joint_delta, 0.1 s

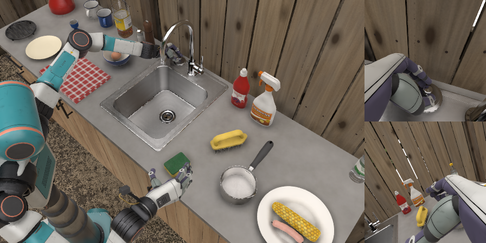R joints 47 29 -5 116 -110 71 -121, 545 -99 1197, 8 92 -38, 98 0 20, 93, tips 15 -10 122, 21 103 119, 4 105 123, -13 105 119, -28 101 98. L joints -57 109 27 68 52 -22 132, 592 694 938, 66 -11 -74, -17 -99 0, 20, tips 15 -30 122, 23 -64 122, 7 -67 122, -9 -31 77, -18 -32 70. Torso joints 375. Camera 592 -569 2079, 0 59 -80, 100 -5 -4

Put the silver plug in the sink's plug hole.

R501500499500499500501500 L496503497495510505496481t502484495i499506498m499508498r500501496l502501496
